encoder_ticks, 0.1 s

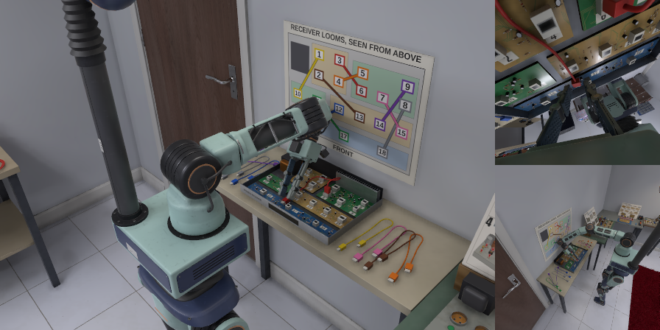R joints 7 88 54 55 -45 99 -136, 467 138 51, -65 -12 -75, -4 -98 20, 30. Torso joints 443. Base. Camera -426 -766 991, 53 65 -55, 75 -66 -6
2123,3049,2658,2671,1534,3175,506,30,443,0,0,2048

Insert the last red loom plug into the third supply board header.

2123,3054,2656,2667,1533,3170,502,30,443,0,0,2048
